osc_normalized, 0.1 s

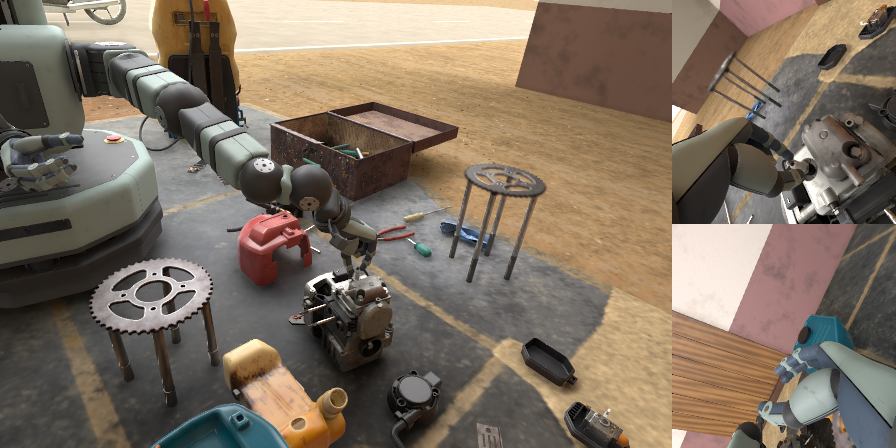R 473 111 423, 48 83 29, 86 -37 -37, 34, tips 13 16 105, 19 63 105, 6 62 105, -9 34 55. L 606 511 195, 1 1 -100, 6 -100 0, 5, tips 12 -26 105, 13 -52 105, 5 -36 61, -8 -34 55. Camera 1103 145 646, -73 46 -51, 50 86 6

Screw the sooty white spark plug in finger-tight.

[0.000, 0.000, 0.000, 0.000, 0.000, 0.000, 0.17, 0.000, 0.000, 0.000, 0.000, 0.000, 0.000, 0.000, 0.000, 0.000, 0.000, 0.000, 0.000, 0.000, 0.000, 0.000, 0.000, 0.000, 0.000, 0.86, 0.000, 0.000, 0.000, 0.000, 0.000, 0.000, 0.000, 0.000, 0.000, 0.000, 0.000, 0.000]
